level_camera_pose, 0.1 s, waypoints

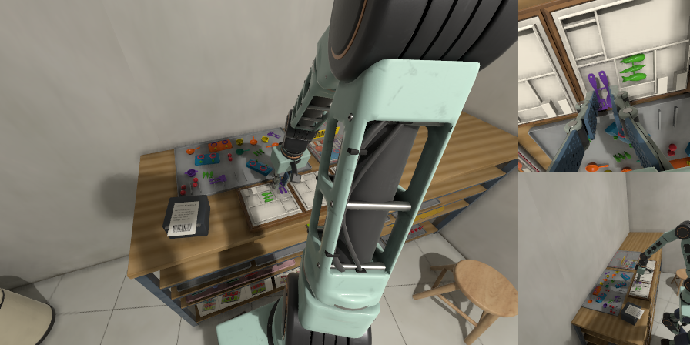R 78 536 492, -8 97 23, -94 1 -35, 19. Base. Camera 603, 0 70 71, 100 0 0
R519634373492597523406501465019 B500500500

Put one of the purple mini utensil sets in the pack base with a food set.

R520638373493597523405501468018
